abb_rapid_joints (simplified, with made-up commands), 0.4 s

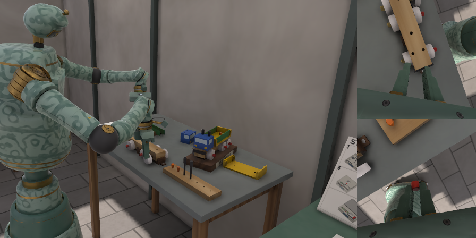R joints 62 35 -66 105 102 -120 -85, 462 -159 117, 6 0 -100, 12 -99 0, 13. L joints 67 48 -62 96 122 -104 -23, 485 211 174, -6 -36 -93, -99 14 1, 23. Torso joints 355. Base. Camera 280 -1320 658, 25 92 -31, 97 -25 4
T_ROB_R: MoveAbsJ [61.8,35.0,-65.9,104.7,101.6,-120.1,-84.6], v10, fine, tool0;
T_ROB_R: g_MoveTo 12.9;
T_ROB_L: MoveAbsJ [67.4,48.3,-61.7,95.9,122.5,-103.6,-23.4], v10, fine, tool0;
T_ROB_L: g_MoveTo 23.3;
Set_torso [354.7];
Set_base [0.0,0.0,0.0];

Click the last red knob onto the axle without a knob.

T_ROB_R: MoveAbsJ [48.0,33.8,-66.6,118.6,58.1,-100.9,-93.1], v200, fine, tool0;
T_ROB_R: g_MoveTo 0.0;
T_ROB_L: MoveAbsJ [66.9,32.5,-63.4,82.4,106.3,-91.6,-11.0], v300, fine, tool0;
T_ROB_L: g_MoveTo 0.3;
